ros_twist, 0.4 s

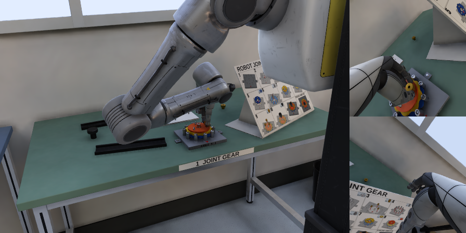R 559 -359 354, 0 0 -100, 100 0 0, 104, tips 9 -10 133, 25 112 135, 7 113 135, -11 113 131. L 482 94 73, 0 2 -100, -95 32 0, 17, tips 16 -35 134, 26 -68 135, 7 -67 135, -11 -44 70. Base. Camera -458 552 514, 88 -30 -37, -35 -94 -5

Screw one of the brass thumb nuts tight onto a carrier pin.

right_twist: {linear: {x: 0.000, y: 0.001, z: 0.000}, angular: {x: 0.00, y: 0.00, z: 0.00}}
right_gripper: {position: 0.104}
right_thumb: {thumb_x: 0.000, thumb_y: 0.000, thumb_z: 0.000}
right_index: {index_x: 0.000, index_y: 0.000, index_z: 0.000}
right_middle: {middle_x: 0.000, middle_y: 0.000, middle_z: 0.000}
right_ring: {ring_x: 0.000, ring_y: 0.000, ring_z: 0.000}
left_twist: {linear: {x: 0.002, y: 0.002, z: -0.002}, angular: {x: 0.00, y: 0.03, z: -2.04}}
left_gripper: {position: 0.001}
left_thumb: {thumb_x: 0.001, thumb_y: -0.016, thumb_z: -0.007}
left_index: {index_x: -0.002, index_y: 0.012, index_z: -0.002}
left_middle: {middle_x: 0.000, middle_y: 0.006, middle_z: -0.001}
left_ring: {ring_x: 0.000, ring_y: 0.000, ring_z: -0.006}
cmd_vel: {linear: {x: 0.000, y: 0.000}, angular: {z: 0.000}}
